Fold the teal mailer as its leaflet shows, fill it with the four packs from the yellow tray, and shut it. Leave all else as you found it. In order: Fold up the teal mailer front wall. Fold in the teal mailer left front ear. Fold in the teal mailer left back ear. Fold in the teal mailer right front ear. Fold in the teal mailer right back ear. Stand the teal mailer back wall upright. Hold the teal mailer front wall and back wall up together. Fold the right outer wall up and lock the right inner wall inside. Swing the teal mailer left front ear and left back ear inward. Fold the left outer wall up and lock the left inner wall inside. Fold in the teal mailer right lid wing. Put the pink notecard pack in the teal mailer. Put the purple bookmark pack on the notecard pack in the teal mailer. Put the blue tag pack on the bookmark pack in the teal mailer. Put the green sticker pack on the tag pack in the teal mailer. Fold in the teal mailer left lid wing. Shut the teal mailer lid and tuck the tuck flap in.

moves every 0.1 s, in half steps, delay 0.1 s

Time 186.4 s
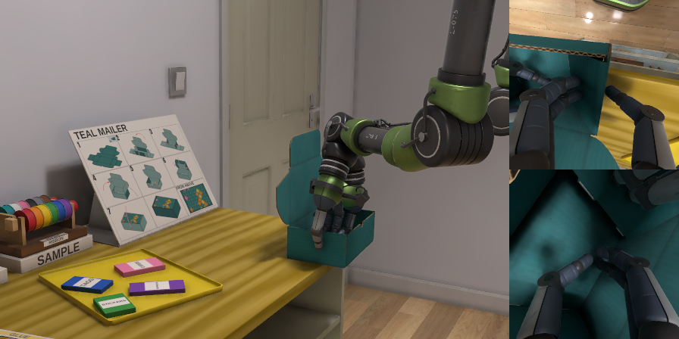C511 R544613612451583472420445475003t500490645i512510646m488509646e635536595 L540606584495598521454517413034t500525644i512473646m488475646e582537509

L494518497497500491500t500498500m500503500
L494514497495500491500t500498500i500503500m500503500
L496512499495500491500t500497500i500504500m500504500
L496512499t500496499i500504499m500505499
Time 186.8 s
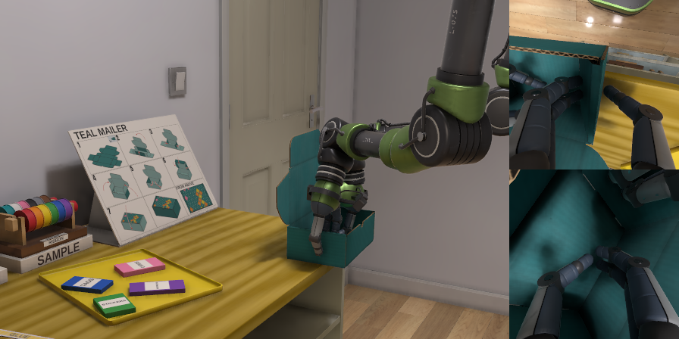C511 R544614612451583472420445475003t500490645i512510646m488509646e635536595 L540609584499598520454518413028t500522644i512476646m488478646e581537510

L496510499497500495500t500495499i500505499m500506499
Lt500495499i500505499m500506499
L498504500498500498500t500495499i500505499m500506499
L498504500t500495498i500506499m500507498
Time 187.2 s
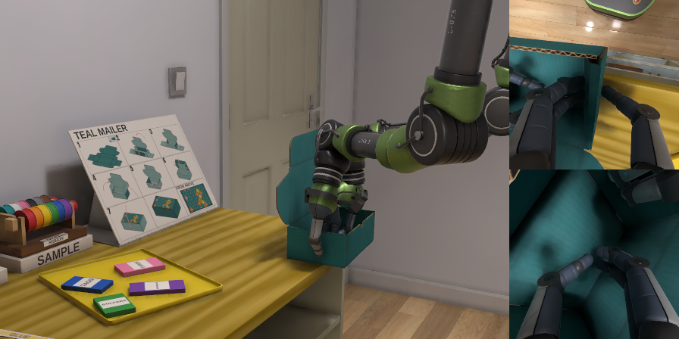C511 R544614612451583472420445475003t500490645i512510646m488509646e635536595 L539610583502598519455518413021t500518643i512480645m488481645e581537511

Lt500494498i500507499m500508498
Lt500493498m500508498
L496504499505500497500t500492498i500508498m500509498
L496504497513500492500t500491497m500510498
L495504495522502489500t500490496i500509497
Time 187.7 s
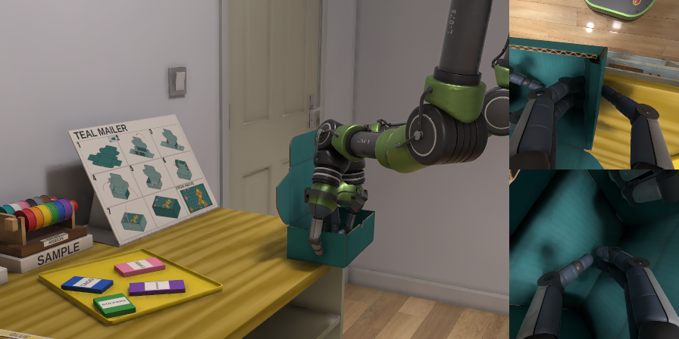C511 R544614612451583472420445475003t500490645i512510646m488509646e635536595 L539610584503598519455519413019t500517643i512481645m488482645e581537511

L495504493527502486500t500489496i500510497m500511496
L493504493529502485500i500511497m500513496
L493504493531502483500t500489496i500512496m500514495
L495502493533502483500t500489496i500514495m500515495
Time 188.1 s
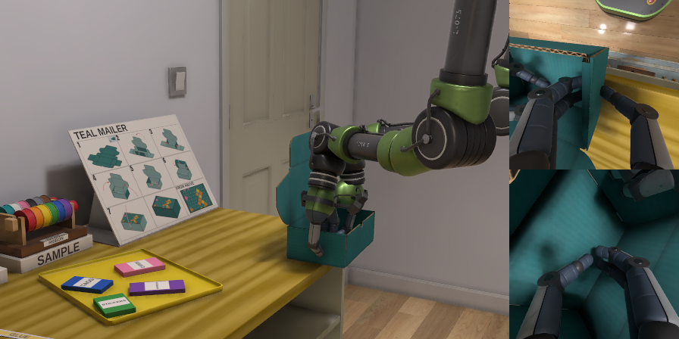C511 R544614612451583472420445475003t500490645i512510646m488509646e635536595 L539610583510594532456533416017t500515643i512481646m488481646e582537506

L495502493533502483500
L495502493533502483500t500489496i500516494m500518493
L495502493533502485500i500517493m500519492
L495500495526500488500t500489497i500519493m500520492
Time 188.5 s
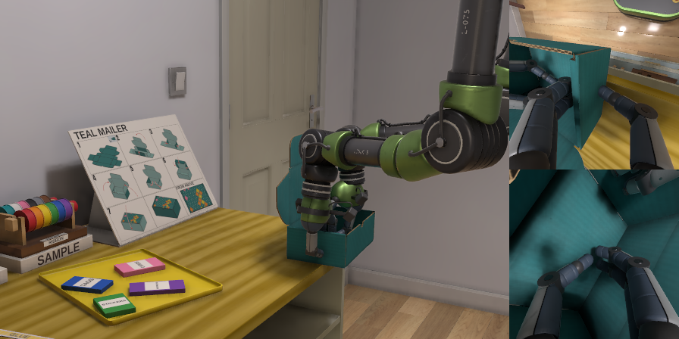C511 R544614612451583472420445475003t500490645i512510646m488509646e635536595 L539610582518586547459551424017t500513642i512479647m488480647e585537501

L497498495518500491500t500489497i500520492m500521491
L496498497
Lt500488496i500519491m500521490
hold
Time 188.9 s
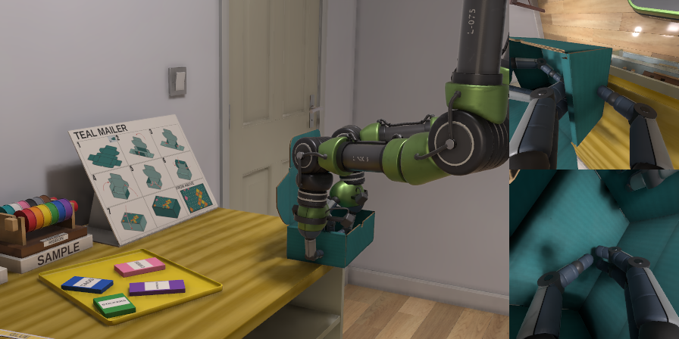C511 R544614612451583472420445475003t500490645i512510646m488509646e635536595 L539610582523579556461561430013t500512642i512482647m488483647e587537499

Rt500468506 Lt500487495i500518492
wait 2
Lt500490497i500513495m500514494
Rt500468507 Lt500497499i500504498m500505498
Lt500501500i500499500m500499500
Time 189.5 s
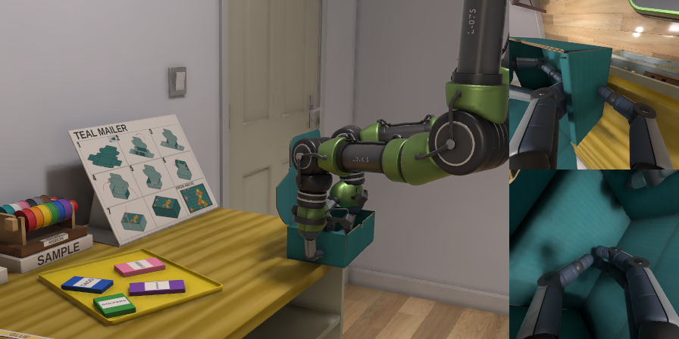C511 R544614612451583472420445475002t500490644i512510646m488509646e635536595 L539610582523579557461561431012t500512642i512483646m488484646e587537498

Lt500502500i500498500m500498500
Lt500504500i500497499m500497499
hold
Li500498500
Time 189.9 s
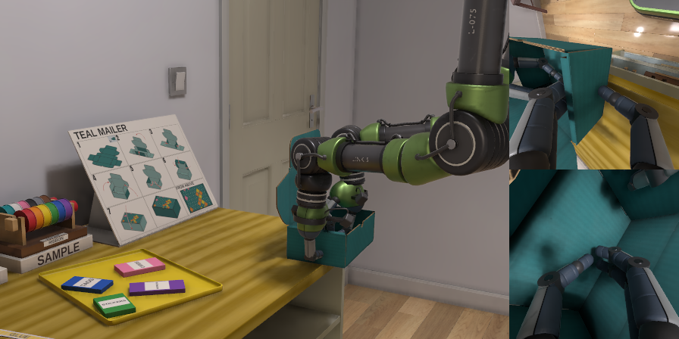C511 R544614612451583472420445475002t500490645i512510646m488509646e635536595 L538610582523579557462562431018t500515642i512480646m488480646e587537498

Li500499500m500499500
hold
Lt500499500
L500502502498500502500t500503502m500498501
L499502504491500505500t500505503i500499501
L499502504482500509500t500506503
L501500506473498514500t500505502m500499500
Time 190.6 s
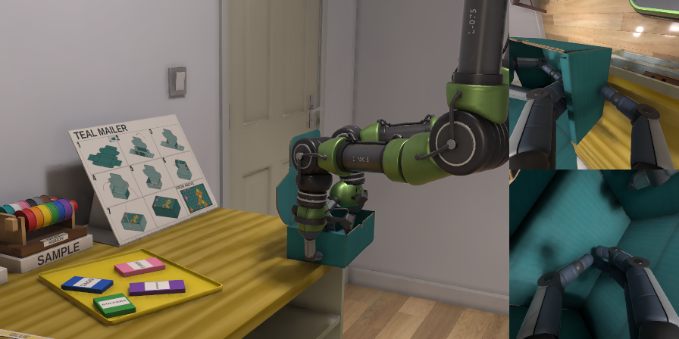C511 R544614612451583472420445475002t500490645i512510646m488509646e635536595 L539610581523579556461561431023t500519643i512478646m488478647e587537498

L501502508467498515500i500499500
L501500508464498518500
L501502508463498518500
L501504508463498518500
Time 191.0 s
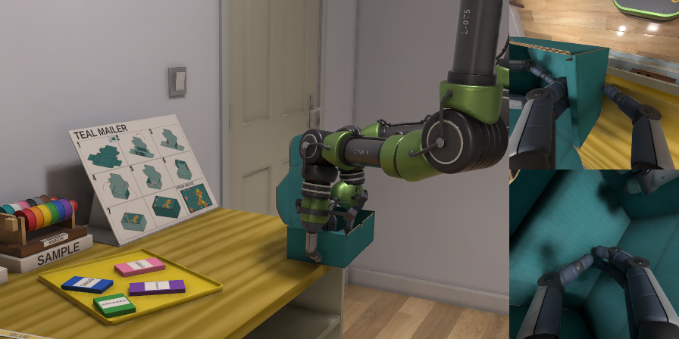C511 R544614612451583472420445475002t500490645i512510646m488509646e635536595 L539610582516589543458546422029t500523645i512477647m488477647e584537502

L501508508463498518500i500501500m500501500
L501508508467498517500t500495499i500504499m500504499
L501508506469498515500t500499500i500501500m500501500
L499506504478498511500t500493498i500505499m500505499
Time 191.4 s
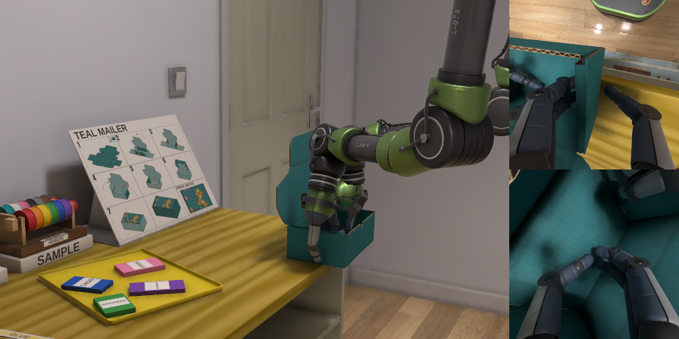C511 R544614612451583472420445475002t500490645i512510646m488509646e635536595 L539611582506597524455524414027t500523645i512478646m488478646e581537509

Lt500501500i500500501m500499500
Lt500502501
Lt500499501i500503500m500503500
Lt500497501i500506500
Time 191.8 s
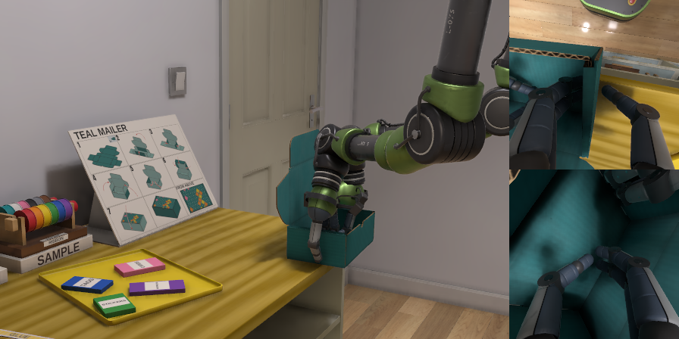C511 R544614612451583472420445475002t500490645i512510646m488509646e635536595 L539612582501599515455514412024t500521645i512480647m488480646e580536513

Lt500495500m500504500
Lt500495500i500501500m500504501
Lt500495500i500500499m500504500
Lt500495500m500499500
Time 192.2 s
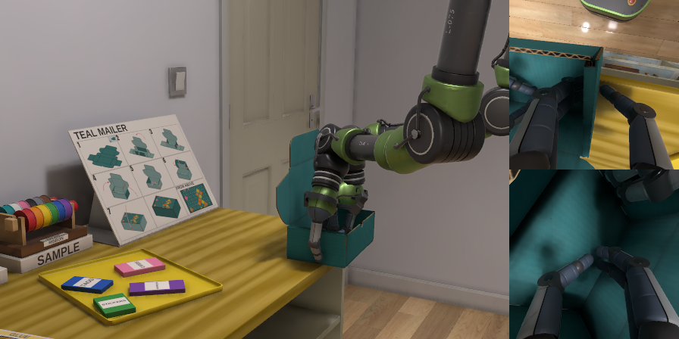C511 R544614612451583472420445475002t500490645i512510646m488509646e635536595 L539612583501599515455514412016t500516645i512483647m488483647e580536513

Lt500499500i500501500m500501500
Lt500489495i500511497m500511496
Lt500478487i500521492m500522491
Lt500470481i500527487m500528487
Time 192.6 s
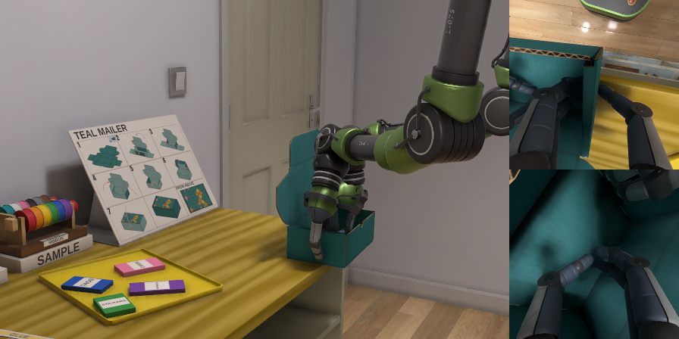C511 R544614612451583472420445475002t500490645i512510646m488509646e635536595 L539612582501599515455514412011t500512645i512484647m488484647e580536513

Li500525488m500526487
Li500519491m500521490
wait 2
L499498504502500500500
L500498502507500497500
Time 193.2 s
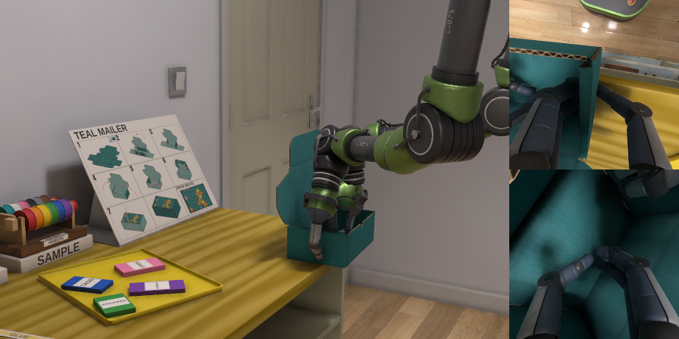C511 R544614612451583472420445475002t500490645i512510646m488509646e635536595 L539612582501599515455514412003t500510643i512489645m488490645e580536513

L498496500513502494500
L498496500520502491500
L496496497522502489500
L496496497524502488500
